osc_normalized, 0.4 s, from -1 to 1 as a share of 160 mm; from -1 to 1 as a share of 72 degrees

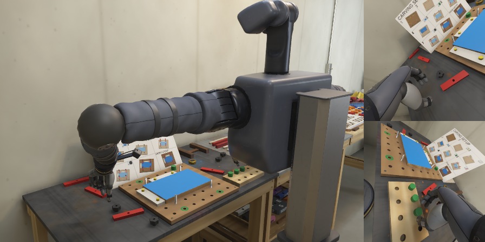R 411 -261 41, 0 0 -100, 57 82 0, 31, tips 15 24 124, 24 70 125, 7 69 125, -10 40 66, -21 39 60. L 387 427 97, 0 0 -100, -99 14 0, 38, tips 15 -20 124, 24 -73 125, 6 -73 126, -10 -40 66, -21 -39 60. Base. Camera -557 763 628, 79 -55 -26, -57 -82 0

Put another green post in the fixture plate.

[0.005, -0.002, -0.114, 0.000, 0.000, 0.000, 0.58, 0.004, 0.042, 0.000, 0.000, -0.050, 0.000, 0.000, -0.052, 0.000, 0.000, 0.000, 0.000, 0.000, 0.000, 0.000, 0.000, 0.000, 0.000, 0.000, 0.000, 0.000, 0.22, 0.000, 0.000, 0.000, 0.000, 0.000, 0.000, 0.000, 0.000, 0.000, 0.000, 0.000, 0.000, 0.000, 0.000, 0.000, 0.000, 0.000, 0.000]
